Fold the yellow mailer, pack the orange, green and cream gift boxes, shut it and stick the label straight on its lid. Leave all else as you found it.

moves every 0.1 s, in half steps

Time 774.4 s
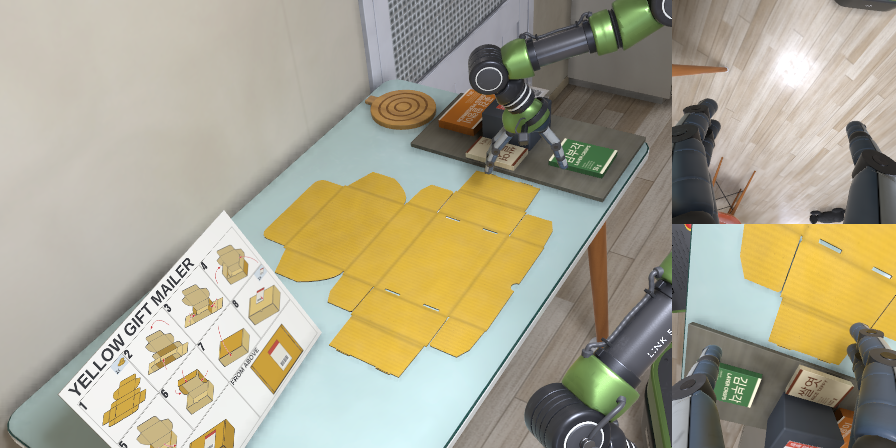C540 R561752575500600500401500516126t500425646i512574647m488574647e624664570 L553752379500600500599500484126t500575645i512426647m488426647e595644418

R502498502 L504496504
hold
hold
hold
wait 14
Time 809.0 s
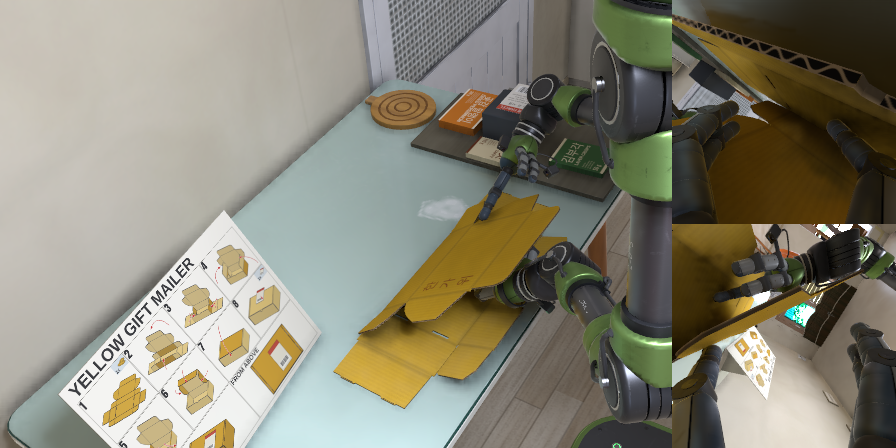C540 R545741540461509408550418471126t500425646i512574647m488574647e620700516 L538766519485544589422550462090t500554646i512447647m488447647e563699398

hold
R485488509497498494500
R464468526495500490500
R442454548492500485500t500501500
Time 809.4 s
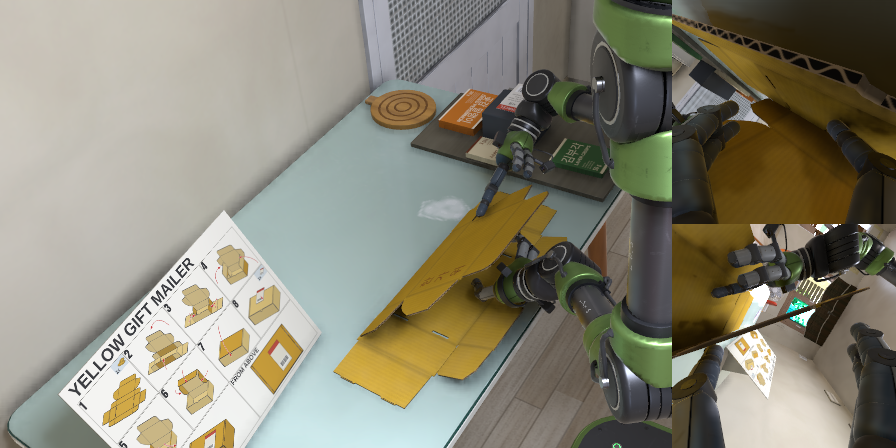C540 R542738542461509408547416472126t500427646i512574647m488574647e619700517 L538766520485544589422550462091t500554646i512447647m488447647e563699398

R430452563490502477500
R429460575489504473500
R431472581491508473500i500498500m500498500
R442488584498510478500t500502501i500497501m500498501
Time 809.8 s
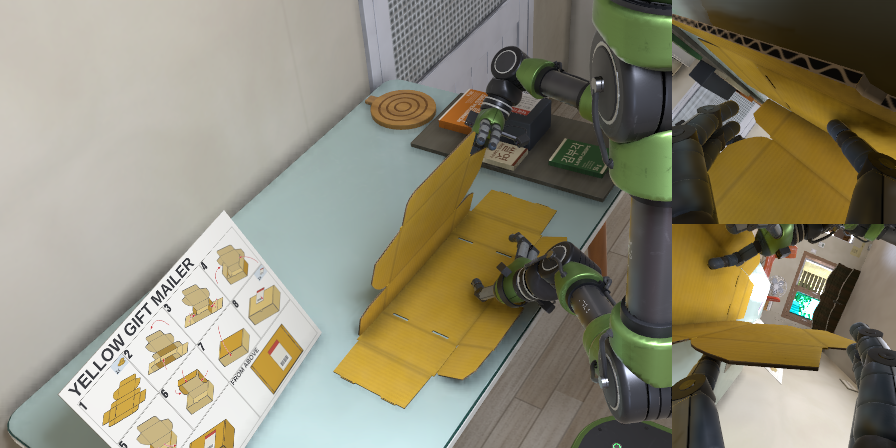C540 R531732554460510409534409476126t500427646i512573647m488573647e609696530 L538766520485544589422550462091t500554646i512447647m488447647e563699398

R454504585505514485500t500507502i500494502m500494502
R466520584511514493500t500516505i500488504m500488504
R476532581516514500500t500525505i500481505m500481505
R479542570521512508500t500524504i500481504m500481504
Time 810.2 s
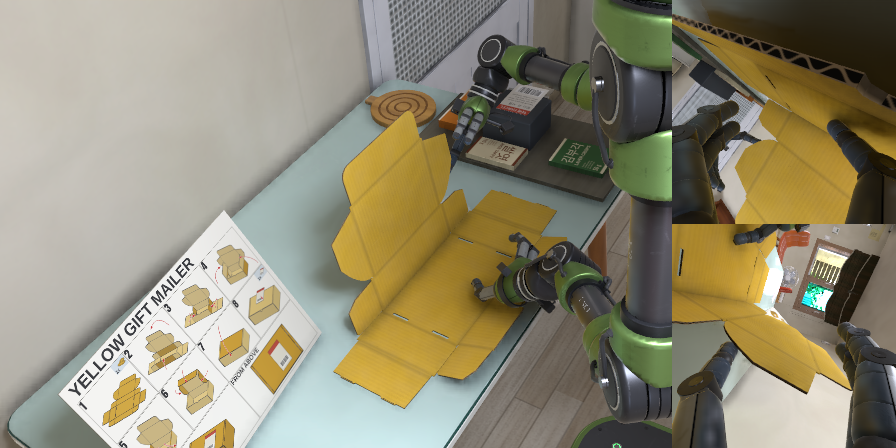C540 R525735569454516413529410468097t500445651i512559651m488559651e602691541 L538766520485544589422550462091t500554646i512447647m488447647e563699398

R481548558521510512500t500524501i500481502m500481502
R486540540517508508500t500517499i500486500m500486500
R490524521511504505500t500511498i500490499m500490499
Rt500471494i500520494m500520494 Lt500520495
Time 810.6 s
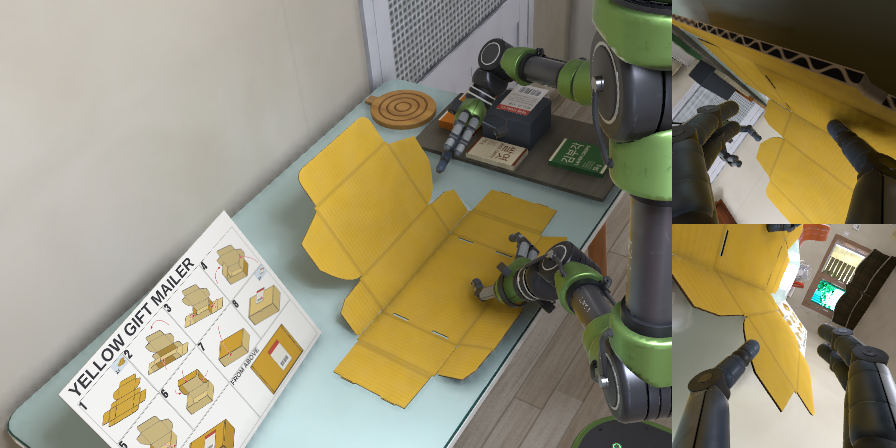C540 R522741575450521416532415459061t500465650i512543652m488543652e601689546 L538766520485544588422550462091t500554646i512447647m488447647e563699398

hold
hold
hold
hold
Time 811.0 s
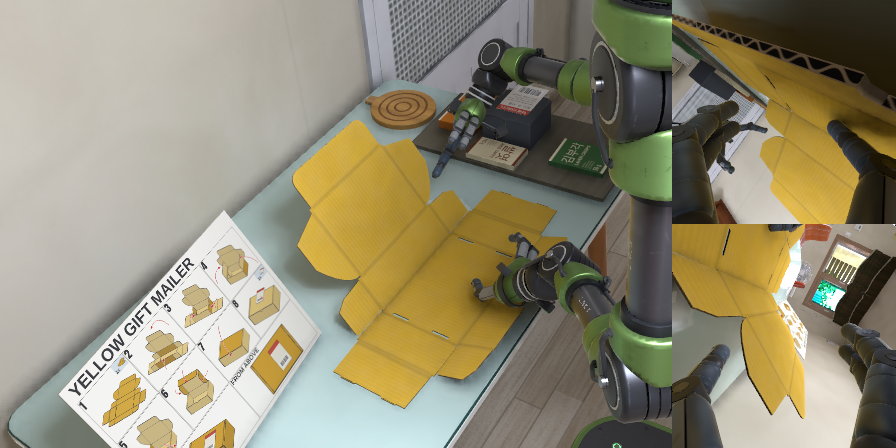C540 R522741575449522417532415458116t500433646i512566647m488566646e601689545 L538766520485544589422550462091t500554645i512447647m488447647e563699398

Rm500501500
R498502502
Lt500520496
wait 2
R495520494502506496500t500504500i500496500m500496500 L498526496t500520497
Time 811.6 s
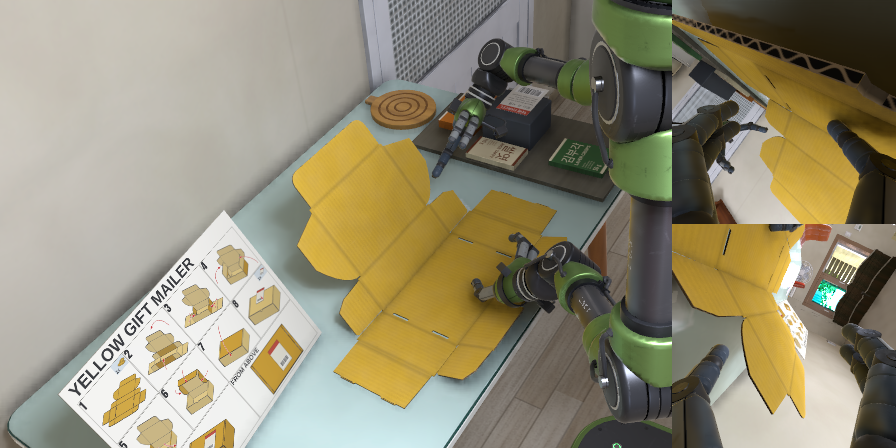C540 R522741575449522417532415458116t500433646i512566647m488566647e601689546 L538766520485544589422550462091t500554645i512447647m488447647e563699398

R495538490503512492500t500506501i500495501m500495501
R492554485505516487500t500503500i500497500m500497500
R492556485507516487500t500508500i500492500m500492500 L498526496
R492558485507516487500t500504500i500497500m500497500 Lt500520496
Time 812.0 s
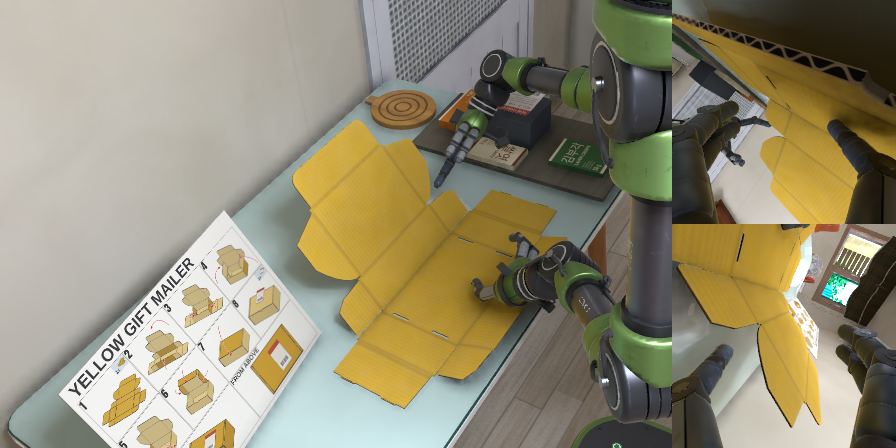C540 R521748573445527421524414454106t500438646i512561647m488561647e602691542 L538766520486544588423551462091t500555646i512447647m488447647e563699398

R493558487507516487500t500513501i500490501m500490501
R493558487507516487500t500504500i500496500m500496500
R494554484507514487500t500507499i500492499m500490499
R506538481505510491500t500509498i500490499m500491499
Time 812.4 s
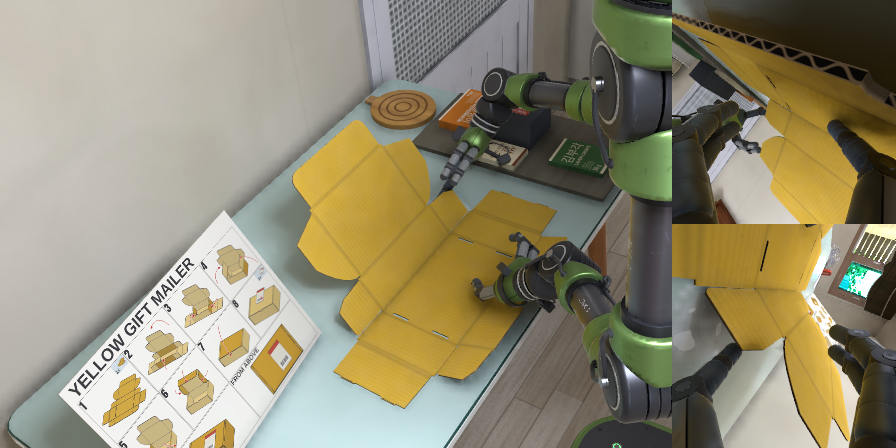C540 R520757571440533427514415450090t500447646i512554647m488554647e603692538 L538766520486544588423551462091t500555646i512447647m488447647e563699398

R518516478t500507499i500494499m500494499
R532492473t500510500i500492500m500493500
R537474468t500503499i500497500m500497500
R538466458t500509499i500493500m500494500 Lt500519496
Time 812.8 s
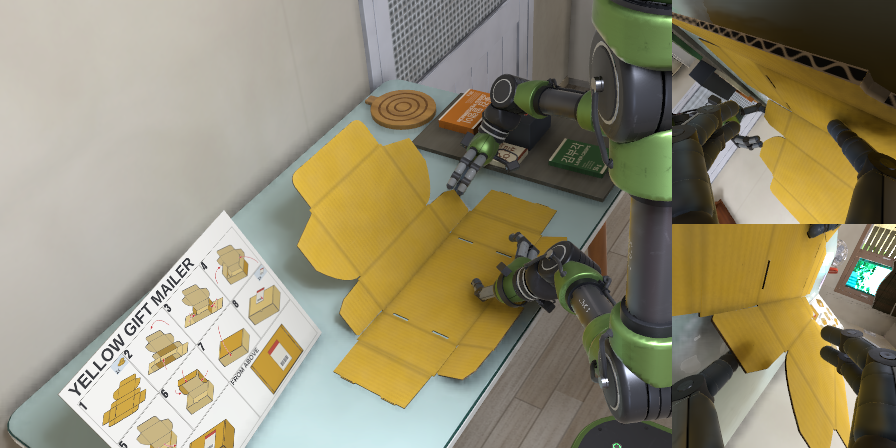C540 R525759567439536430510415448071t500457645i512544646m488544646e608696531 L538766520486544588423551462091t500555646i512447647m488447647e563699398

R533468451t500499499i500499499m500499499
R525476441m500499499
R514480436t500497499
R503488431
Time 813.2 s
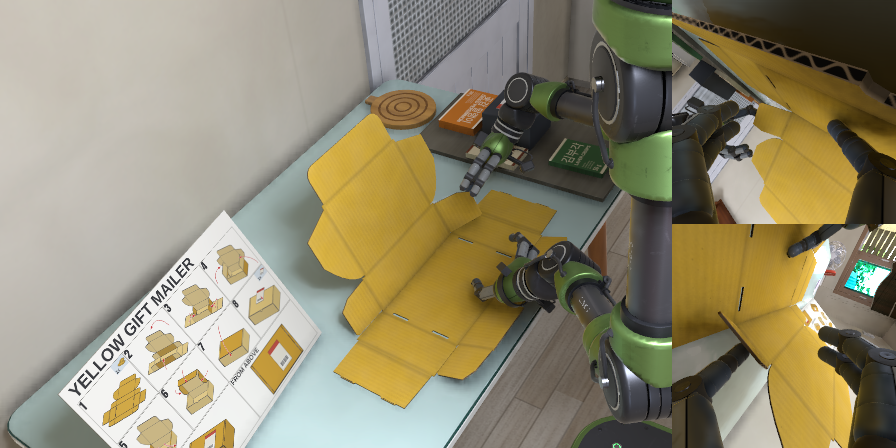C540 R530754558439537430510416447070t500456644i512543645m488543646e616699520 L538766520486544588423551462091t500555646i512447647m488447647e563699398

R491494429t500499500
R479502432
R468510435
R457514446t500501500
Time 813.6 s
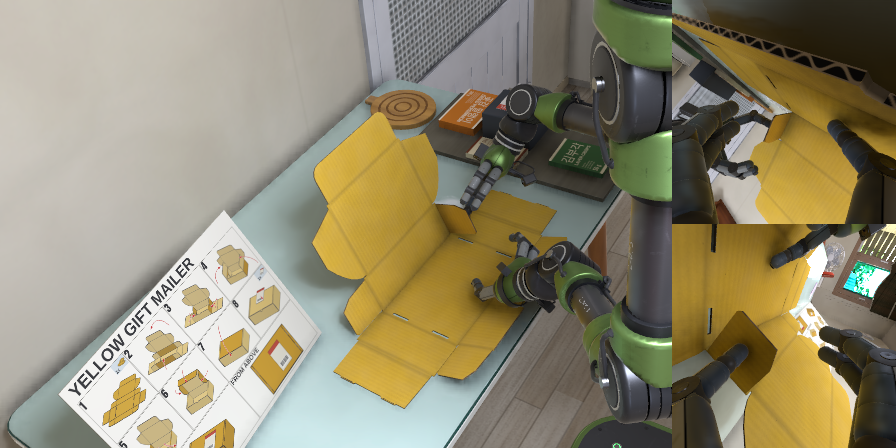C540 R527753546439536430510416447072t500454644i512543645m488543645e619700514 L538766520486544589423551462091t500555646i512447647m488447647e563699398

R447518455t500502500 Lt500518496
R443522469
R440528482
R445530493t500501501
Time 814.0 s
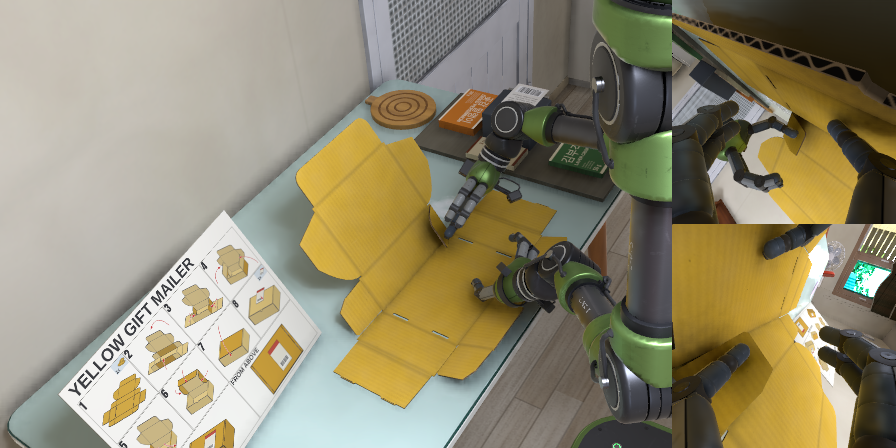C540 R520756539439536429510415448070t500456644i512543645m488543645e617700515 L538766520486544589423551462091t500554646i512447647m488447647e563699398

R450530503
R468522503
R482512504
Rt500499500
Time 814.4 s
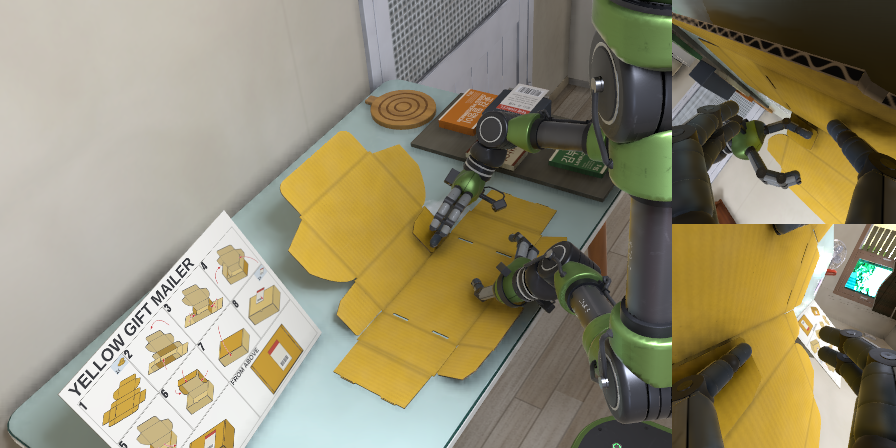C540 R512760539439536429510415448069t500457645i512543645m488543645e611699518 L538766520486544588423551462091t500554645i512447647m488447647e563699398

R504498502
R537480505t500498500
R572462513
R590458536t500498499
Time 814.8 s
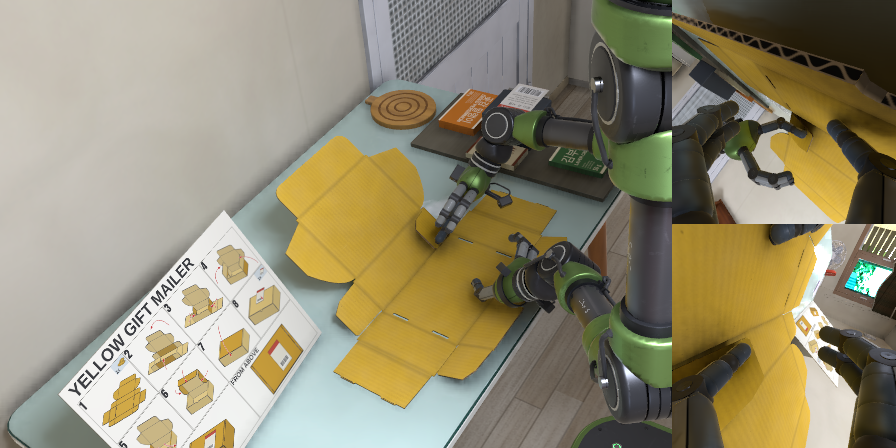C540 R517758540439536430510415448070t500456645i512543645m488543645e615700516 L538766520486544589423551462090t500554645i512447647m488447647e563699398

R586466558
R561480574
R541488572498504500500 L496522496t500509499
R536474539495526494500t500501500 L489508495493500487500t500498500i500503500m500503500
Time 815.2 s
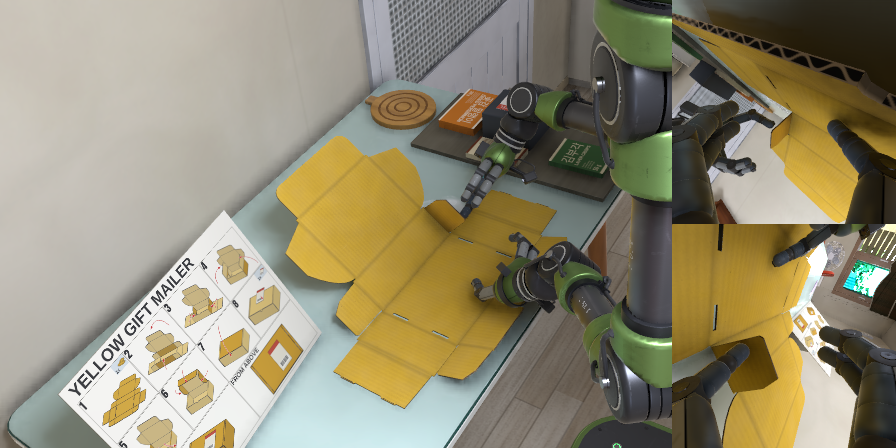C540 R529753551438536430510415448071t500455644i512543645m488543645e619700516 L538766520486544589423551462091t500554645i512447647m488447647e563699398

R542454496493550489500t500502500i500499500 L479490494486500481500t500491500i500507500m500507500
R549452449486564481500t500505500i500497500m500497500 L463484495477502474500t500483499i500514500m500514500
R552462419480568476500t500503497i500497496m500498496 L447480495469502469500t500481499i500516500m500516500
R551488399471566471500t500504500i500497500m500497500 L439486494463504467500t500481498i500516499m500516499
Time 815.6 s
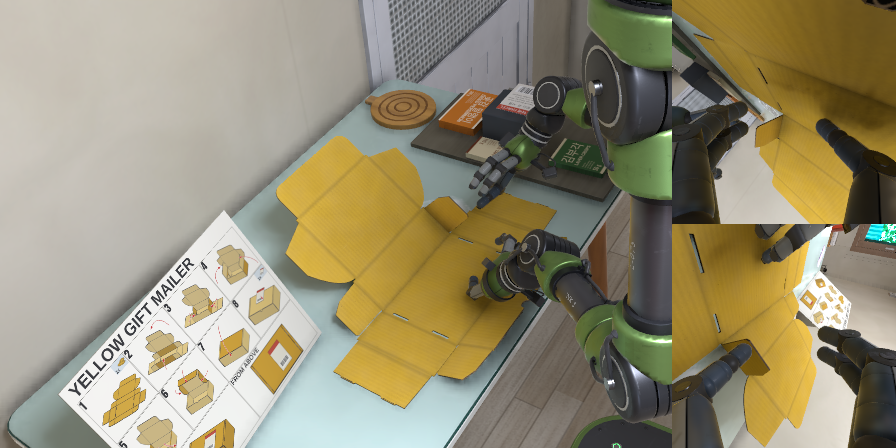C540 R536746547422539450485412454065t500459643i512541645m488541645e631700500 L532765519492556583428554456063t500538645i512458647m488458647e566699399

R548510391469564467500t500501496i500499496m500499496 L435494494459504468500t500505500i500499500m500499500
R547524383470562463500t500503500i500498500m500498500 L435500496459504468500t500511500i500494499m500494499
R548532377474558460500t500509498i500493499m500493499 L434502498457504468500t500510496i500495495m500495495
R550538375482552462500t500502496i500498496m500498496 L435502496457504470500t500501499i500500499m500500499
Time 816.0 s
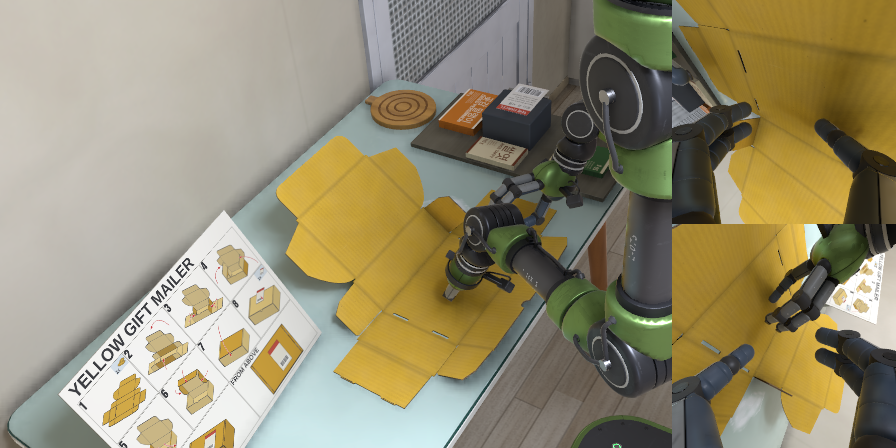C540 R544749527418550473454413481059t500463641i512538643m488538643e651695488 L522765517506574567438556445065t500541644i512459645m488459645e564701412

R551548379490546463500t500505498i500496499m500496499 L437504496459504472500t500500496i500501496m500501496
R551572401500544462500t500497496i500501496m500501496 L443514495463504473500t500498500i500501500m500501500
R547594425509544463500t500504498i500497499m500497499 L451526497468504477500t500491499i500506499m500506499
R532580457509534473500t500497497i500502497m500502497 L468534497476502484500t500499498i500500499m500500499
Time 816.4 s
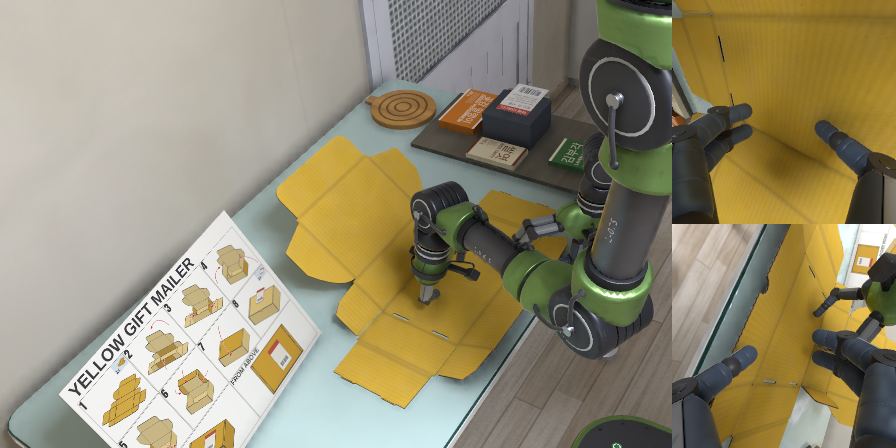C540 R553761510426567494432426498053t500465637i512535639m488535639e665692502 L512767516521585549445552434060t500539642i512461643m488461643e555700428

R516546478t500501499i500500499m500500499 L484534498t500494498i500505499m500505499
Rt500506497i500495498m500495498 L496528496t500490497i500509498m500509498
Rt500512496i500491498m500491498 L500526496t500490497i500511497m500511497
Rt500496499i500502498m500502498 L504520500t500495498i500507497m500507497
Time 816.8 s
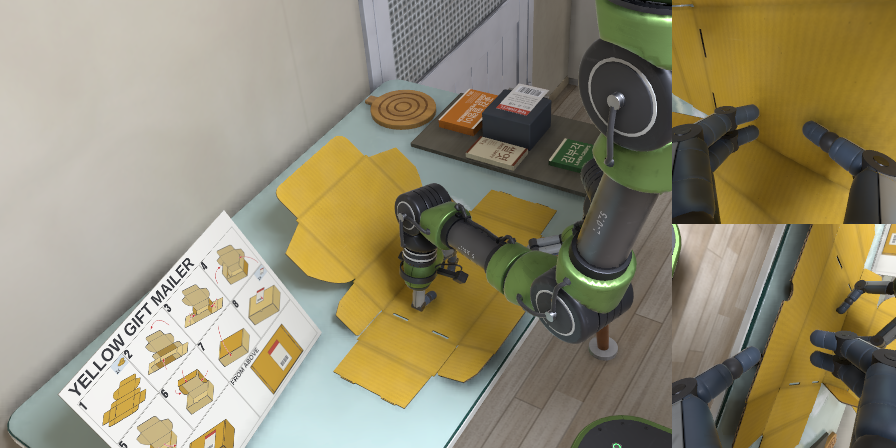C540 R555767507430572502428430502043t500471634i512531637m488531637e664692507 L509771516524587544447549431038t500525637i512470641m488470641e552699433

L504514502t500502500i500502498m500502498
Lt500513498i500498493m500498493
Lt500519499i500491497m500491497
Rt500499500 Lt500524502i500490501m500490501
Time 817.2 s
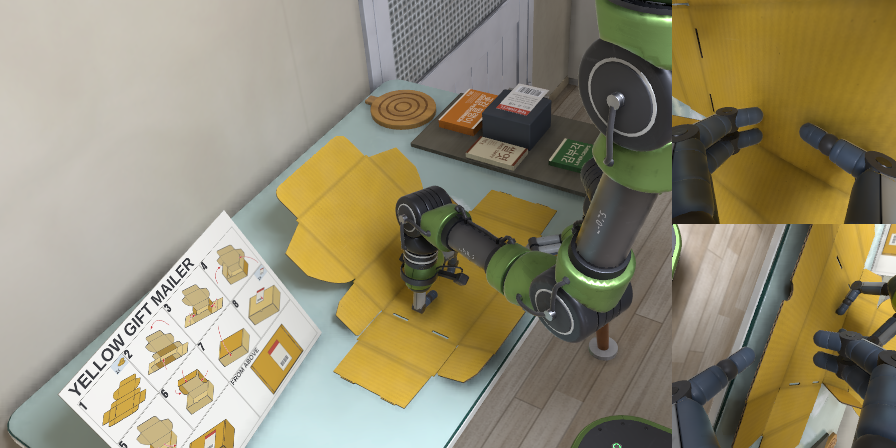C540 R555767508430572502428430502056t500463635i512536636m488536636e664692507 L510772516524587544447550431037t500525632i512471635m488471635e551699433

Lt500524504i500491503m500491503
Lt500523505
Lt500524505
R500500496 Lt500526505
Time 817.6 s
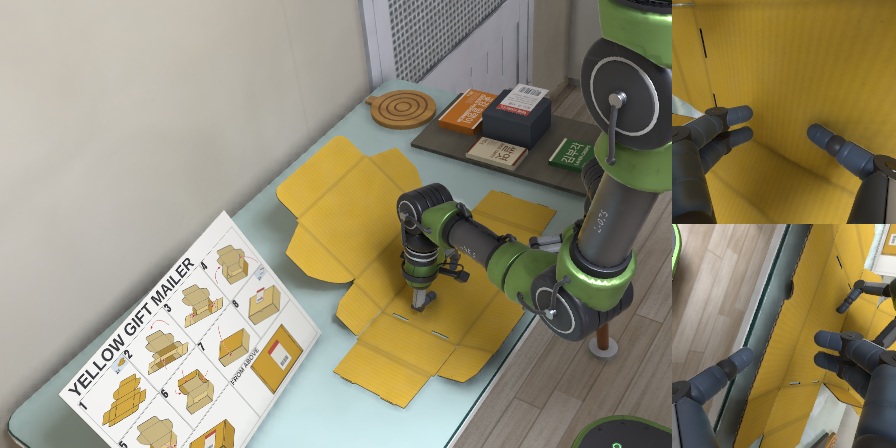C540 R555767508430572502428430502057t500463635i512536636m488536636e664692507 L510771517524587544447549431051t500531633i512462638m488462638e551698433

Lt500527504
Lt500528504
Lt500530504
Lt500531503
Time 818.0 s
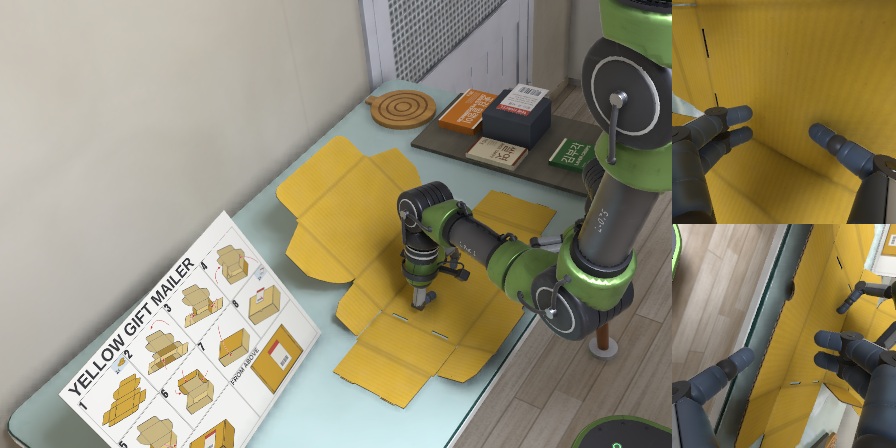C540 R556767507430572502428430502057t500463635i512536636m488536636e665692508 L510771517524587544447549431054t500533635i512462638m488462638e551698433

Lt500531503
R496504498
R498510498
R484518500 Lt500531502
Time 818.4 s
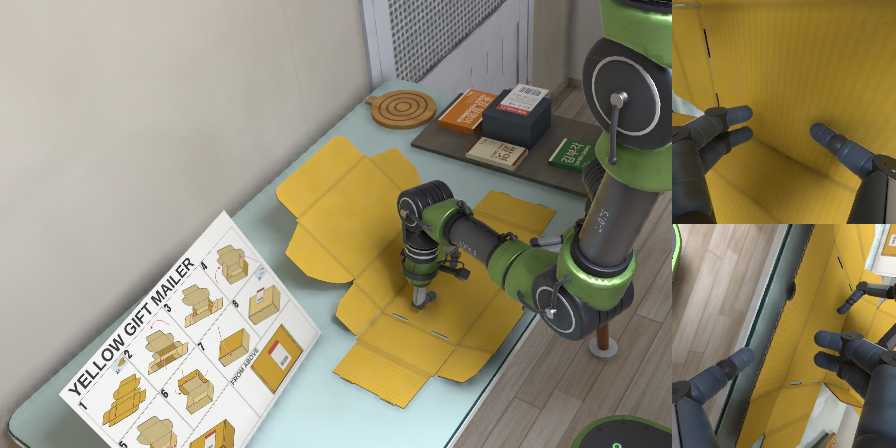C540 R555767507430572502428430502057t500463635i512536636m488536636e664692508 L510770517524587544447549431055t500534636i512462638m488462638e551698433

R456528506
R439518510502500502500
R451494509507500507500 Lt500532501
R472468505515500515500
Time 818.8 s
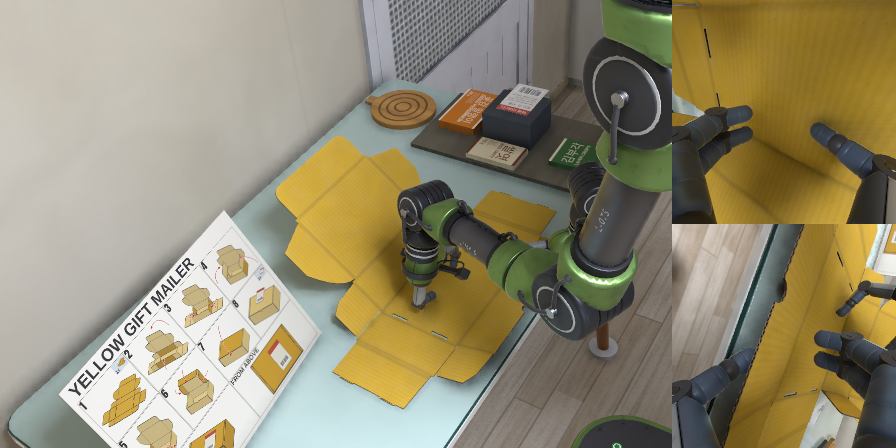C540 R548769508429571503429429501054t500466634i512536636m488536636e658695507 L510770517524587544447549431055t500534636i512462638m488462638e551698434

R484448506525500526500t500496501
R485438508531496535500
R479440512534494539500 Lt500533500
R470446519529494533500t500502500
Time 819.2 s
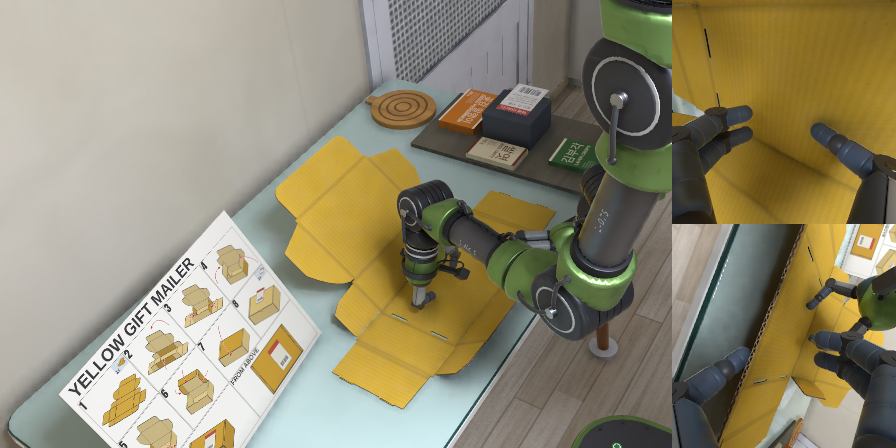C540 R546760510418556512443419488060t500460635i512536636m488536636e663693512 L510770517523587544447549431056t500535636i512462638m488462638e551698433

R458456528518496522500 Lt500533500
R449468537t500505499
R444482542t500506499
R440496542502500500500t500507499
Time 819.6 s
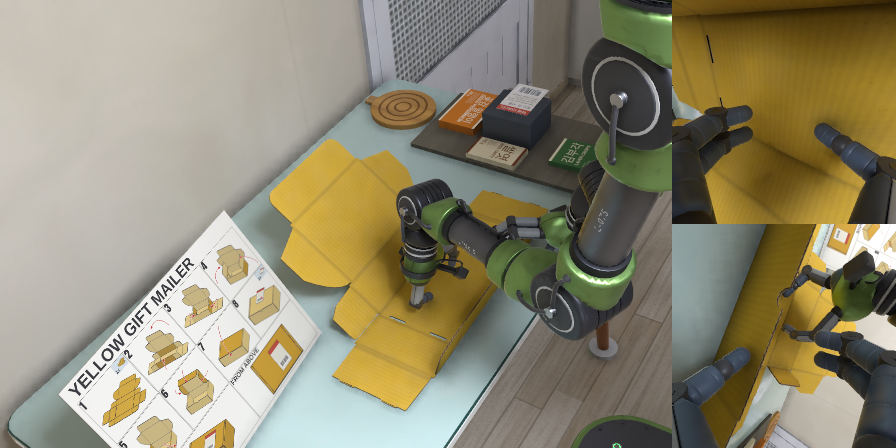C540 R539754515413547514451415481061t500459635i512536636m488536636e662693509 L509770517523587544446549431059t500538636i512462638m488462638e551698434

R440508542t500508499
R442522540 Lt500528501
R447534537t500506499
R459538530
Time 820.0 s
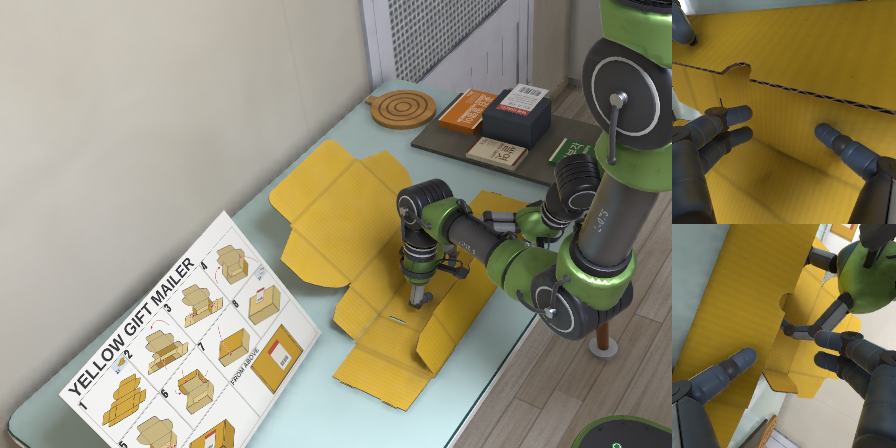C540 R529756522413547514451415481053t500466634i512536636m488536636e653697505 L509770517523587543446548431059t500539636i512462638m488462638e551698434

R474526519t500501500 Lt500527501
Rt500498501
Rt500495503 Lt500526501
Rt500493503 L505526487502500496500
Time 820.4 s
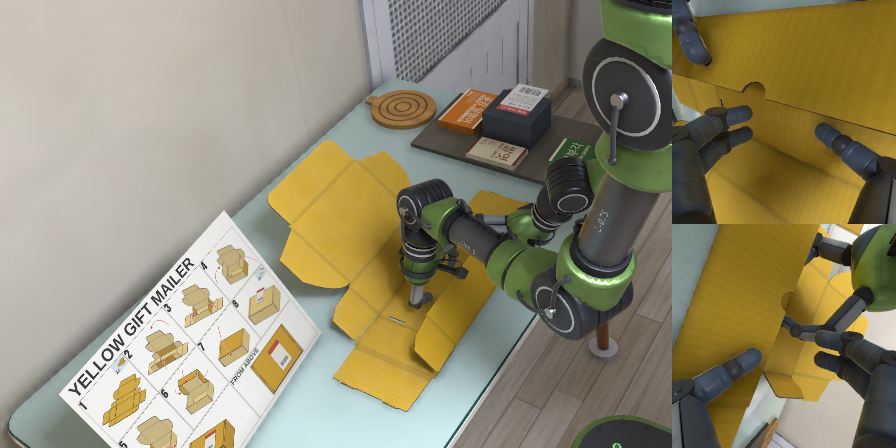C540 R527759524413547515451415481049t500470632i512536636m488536636e650697505 L509770517522587544446548431060t500539636i512462638m488462638e551698434

Rt500491504 Lt500525502
Rt500490504
Rt500489504 Lt500524502
R492508503t500488503
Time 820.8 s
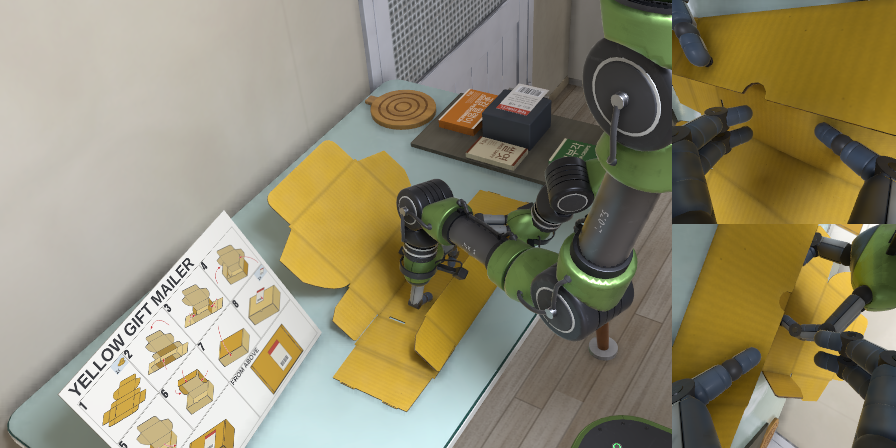C540 R527759524413547515451415481051t500469634i512536636m488536636e650697505 L509769517523587544445548432059t500539637i512462638m488462638e551698434

Rt500487503 L505528489
R500502498t500486503 Lt500524502
R517484484t500485503
R535474470t500485503 Lt500524502
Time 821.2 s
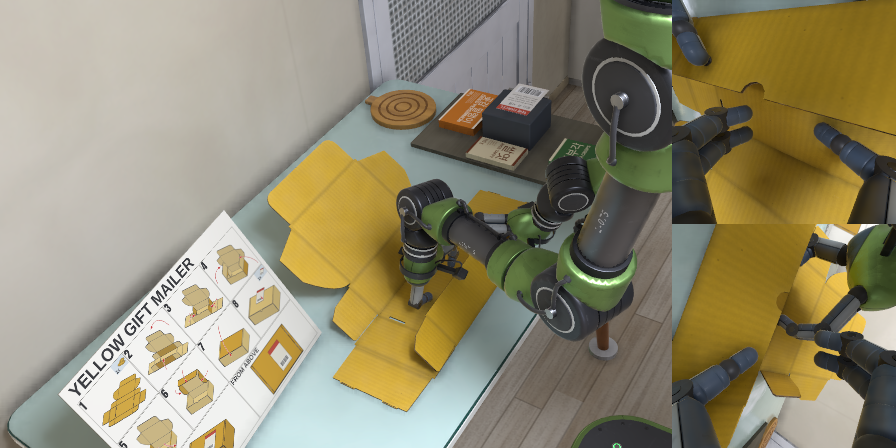C540 R528757523413547515451415480056t500464635i512536636m488536636e651697505 L509770517523587543445548432059t500538637i512462638m488462638e551698434

R551472461 Lt500524502
R554480459
R550492459t500499500
R543502464t500502500
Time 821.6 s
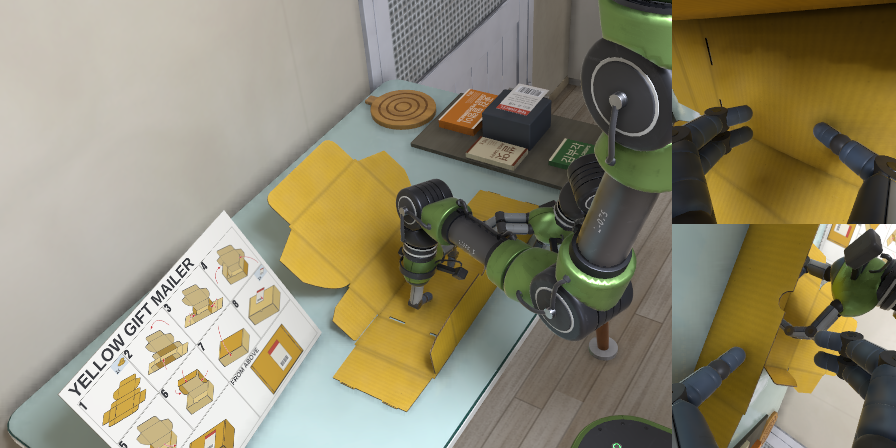C540 R536753517413547515451415480067t500453637i512536636m488536636e660694508 L509770517522587543445548431058t500537637i512462638m488462638e551698434

R535508470t500505499
R532514481498500498500t500508499
R540524494495502494500t500507499
R536528503493502493500t500505499
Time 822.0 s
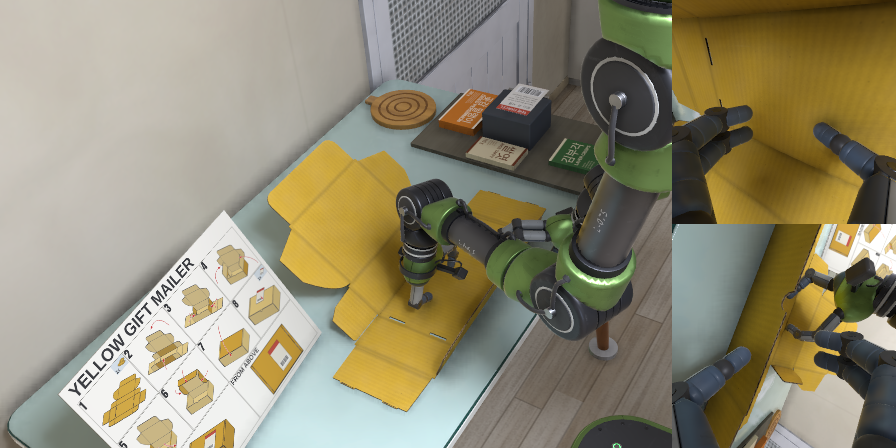C540 R543755513413548514450415481060t500460636i512536636m488536636e665692512 L509770517522587543446548431058t500537637i512462638m488462638e551698434

R527522505493502493500t500503499
hold
hold
hold
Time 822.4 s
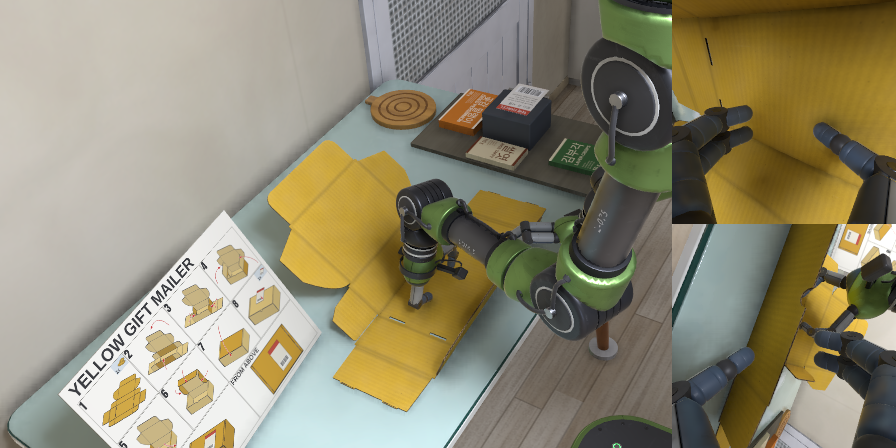C540 R547758514415551514447416484057t500463635i512536636m488536636e667691511 L509770517522587543445548431058t500537637i512462638m488462638e551698434

hold
hold
hold
R496500502
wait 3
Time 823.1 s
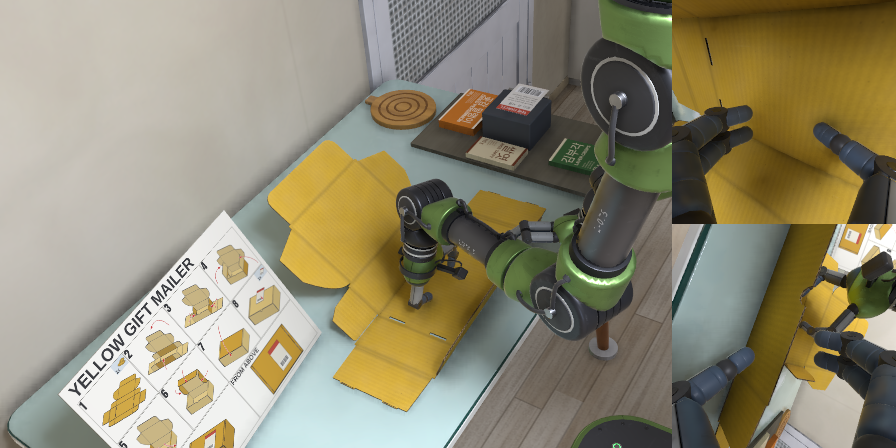C540 R546758514415551514447416484057t500463635i512536636m488536636e667691510 L509770517522587543445548431058t500537637i512462638m488462638e551698434

R510506517497484494500t500498502i500502502m500502502 L507524491
R520510536493468489500
R531512553488454483500t500496505i500503505m500503505
R534510557486450483500t500498503i500501502m500501502 L505524491
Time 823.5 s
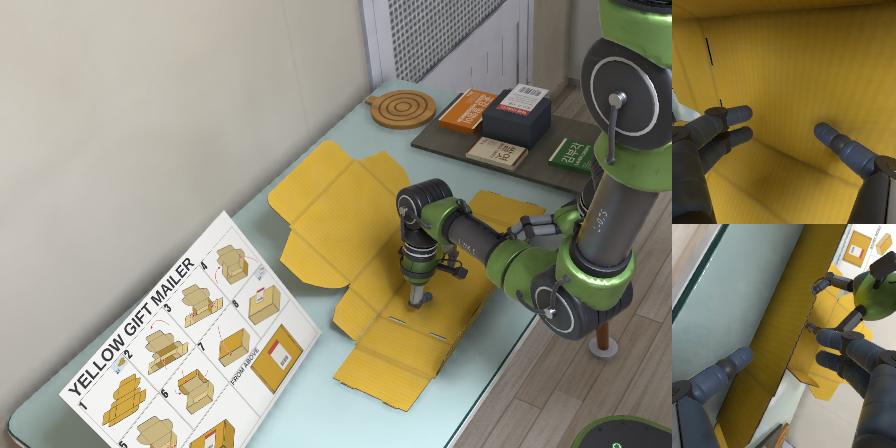C540 R549760519417556500445419479062t500460637i512539639m488539639e667691499 L509769517522587543445548431059t500538637i512462638m488462638e551698434

R534512559486446481500t500497505i500503505m500503505
R534512561486444481500i500501502m500501502
R534514563486444481500t500496506i500504506m500504506
R536514563486444481500
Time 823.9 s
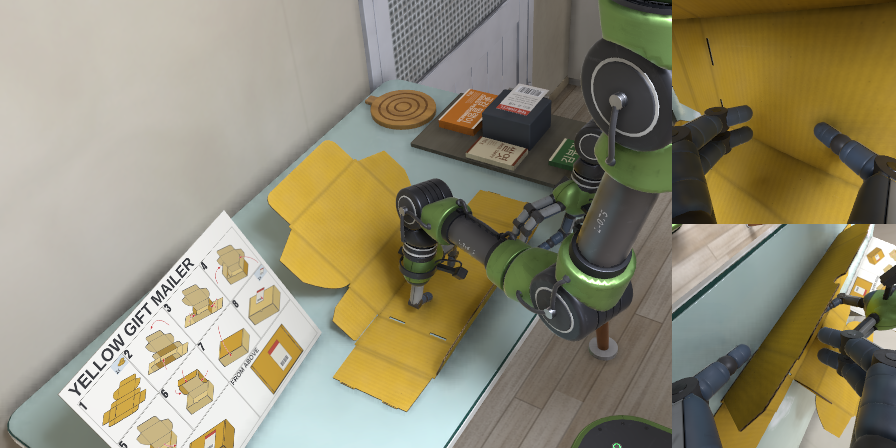C540 R556762529428563470446422469068t500457643i512542643m488542643e651695486 L509769517523587543446548431059t500538637i512462638m488462638e551698434

R522506562488456483500
R498496558495472488500
R473486551500486496500
R458482542502492504500
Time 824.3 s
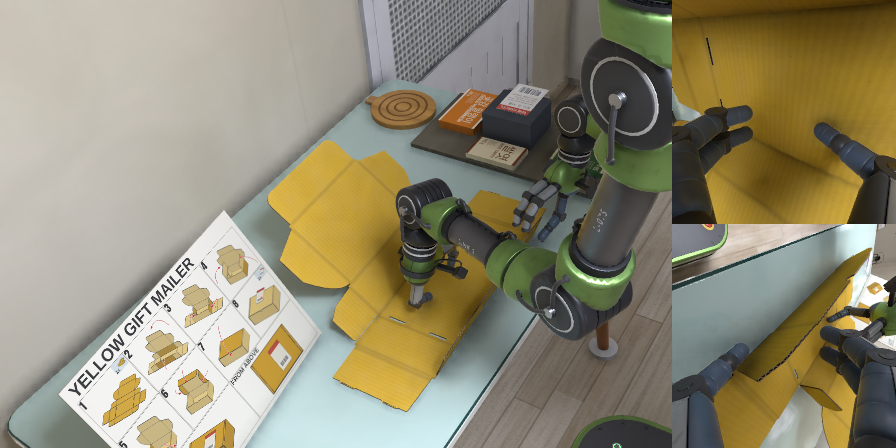C540 R557762538440565453448424461073t500455646i512544646m488544646e637699493 L509769517523587543446548431059t500538637i512462638m488462638e551698434

R449480533501492508500
R444482523501492510500
R439482512501492512500
R436484500501492514500
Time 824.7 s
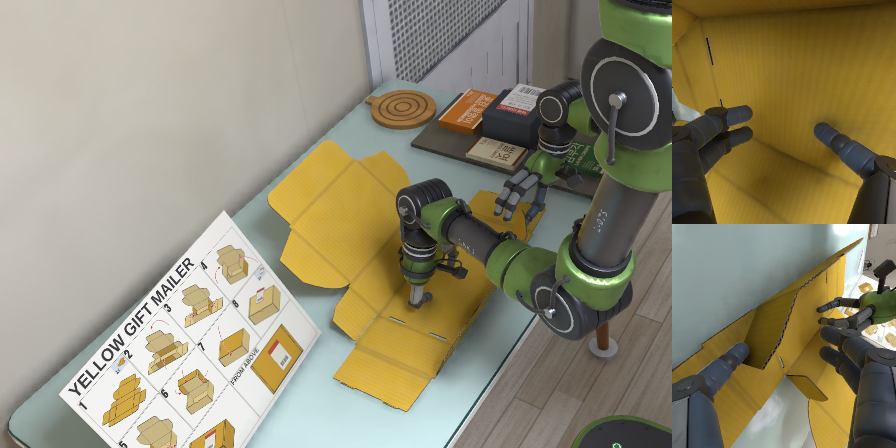C540 R548758543439562451454421459073t500454646i512544646m488544647e632700500 L509769517523587543446548431059t500538637i512462638m488462638e551698434

R439486488501490514500
R441488475501490514500t500501500
R446492465501490512500
R452494456499490510500
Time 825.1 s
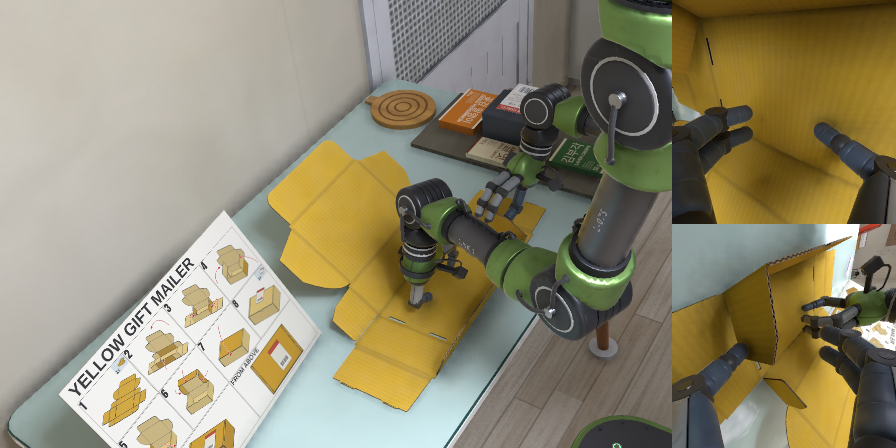C540 R538756540437557447463418456073t500454646i512544646m488544647e630700503 L509769517523587543446548431059t500538637i512462638m488462638e551698434

R459498448499490510500
R468500441499488508500
R480506436499488508500t500501499
R490508435497488508500
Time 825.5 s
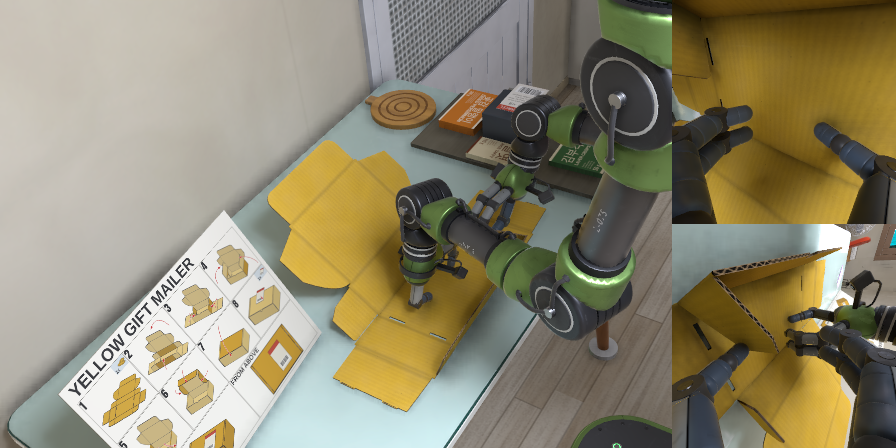C540 R533756532438554444469417454073t500455646i512544646m488544647e631700503 L509769517523587543446548431059t500538637i512462638m488462638e551698434

R500512438497490508500
R508512441497490508500t500501500
R512510455
R507506473498496504500
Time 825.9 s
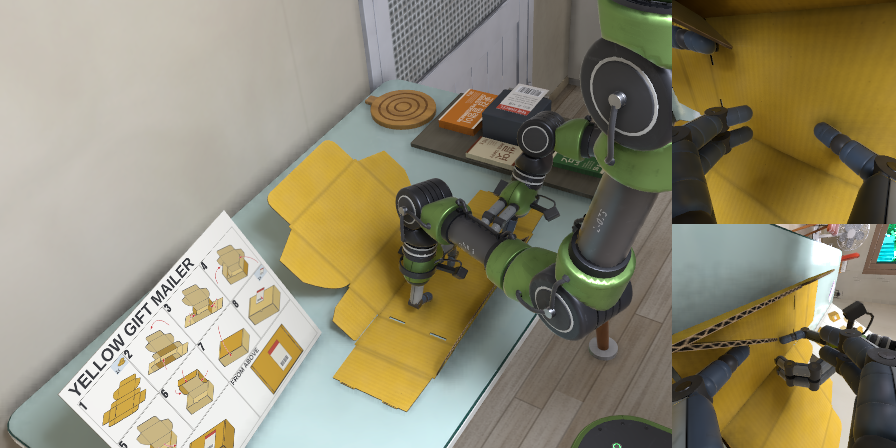C540 R533758520439550439477415454072t500455645i512544646m488544647e635700501 L509769517523587543446548431059t500538637i512462638m488462638e551698434

R500498516500502498500
R488488563501510492500t500500501
R495484597503516488500
R516488607505520485500
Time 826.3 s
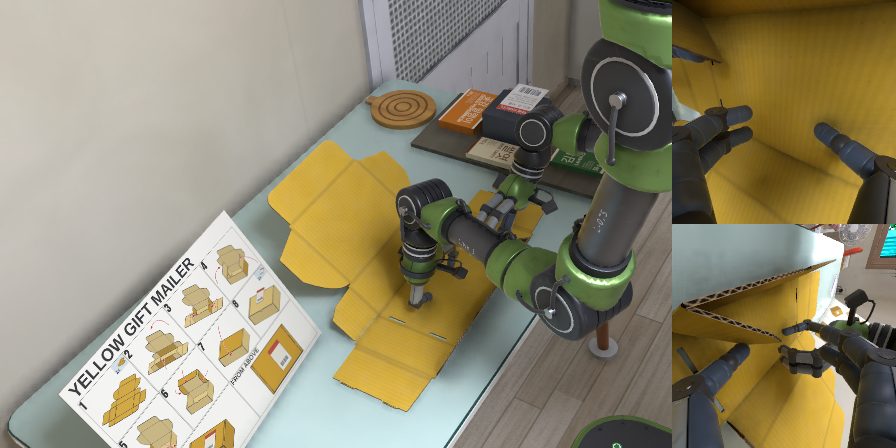C540 R533756528438552441472415454072t500455646i512544646m488544647e632700503 L509769517523587543446548431059t500538637i512462638m488462638e551698434

R541498591504518484500
R553504569503516486500t500500499
R552500559501510488500
R543492566501506492500i500499499m500499499
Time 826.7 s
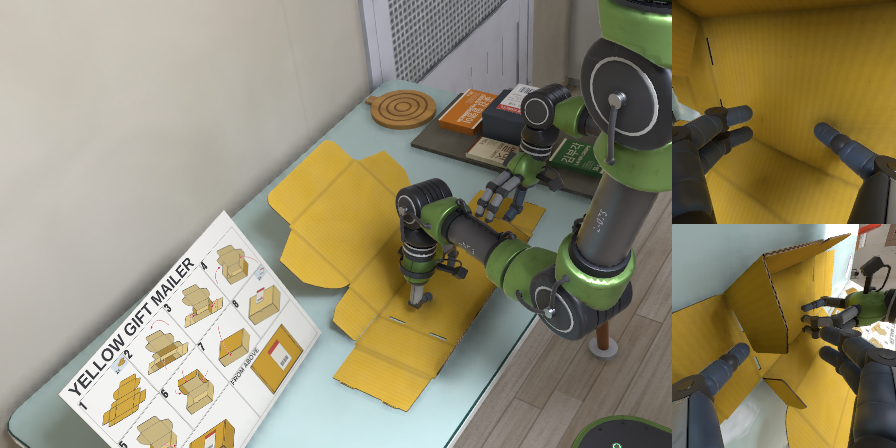C540 R541756542437558448461419456072t500456645i512544646m488544647e630700503 L509769517523587543446548431059t500538637i512462638m488462638e551698434

R532490579507498489500t500502500i500498500m500498500
R525502588514492483500t500509499i500493499m500493499
R521516588524486474500t500505493i500495493m500495493
R516528585529482467500t500504492i500496492m500496492
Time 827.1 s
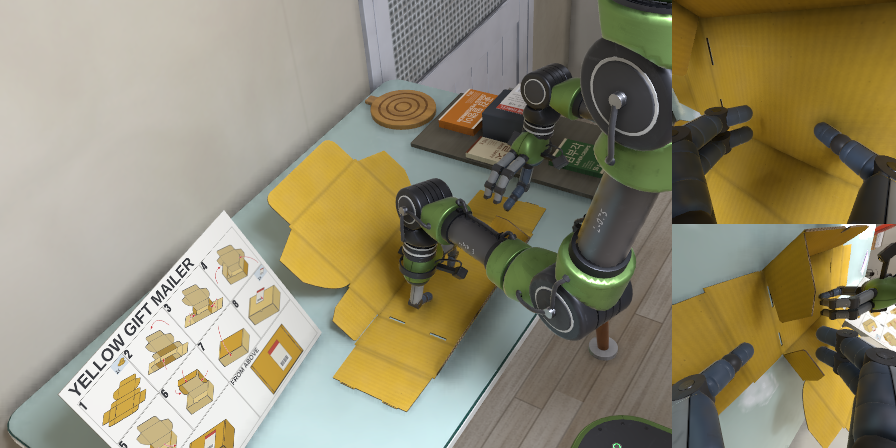C540 R546756556444566451456426450060t500462643i512538645m488538645e624701509 L509769517523587543446548431059t500538637i512462638m488462638e551698434

R514534583531480463500t500504491i500496493m500496493
R512538581533478463500t500507498i500496499m500496499
R509546573529480465500t500502495i500498495m500498495
R508558560525484471500t500502493i500498493m500498493
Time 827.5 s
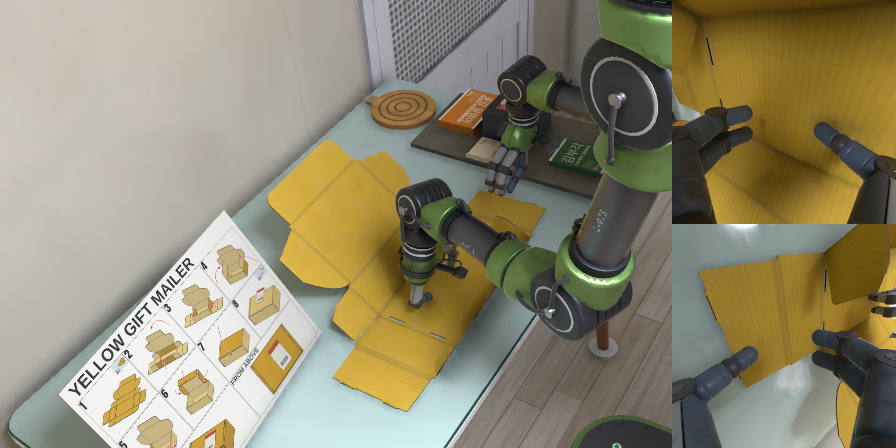C540 R549763571465584458450446432051t500467636i512534638m488534638e616700518 L509769517523587543446548431059t500538637i512462638m488462638e551698434

R506552540518490480500t500500493
R504534518t500502496i500497495m500497495
Rt500505498i500496499m500496499 Lt500524501
Rt500511496i500492498m500492498
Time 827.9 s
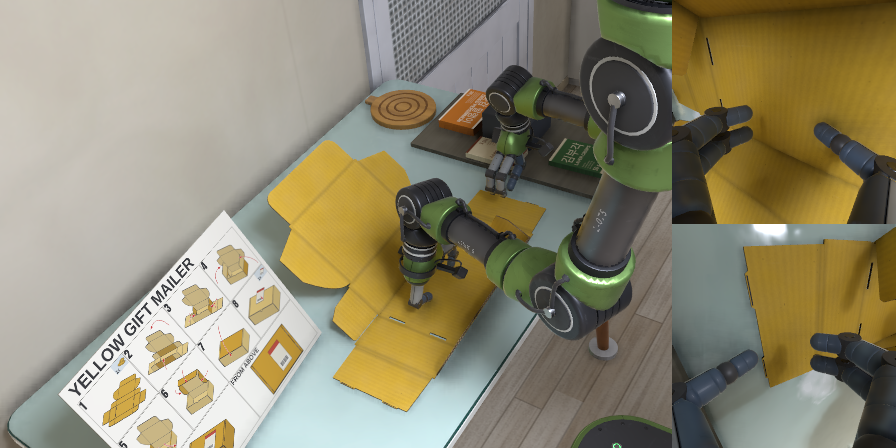C540 R550770576475590464449456426046t500468629i512531631m488531631e613699521 L509769517523587543446548431059t500538637i512462638m488462638e551698434

Rt500503499i500498499m500498499
Rt500497501i500501500m500501500
hold
hold
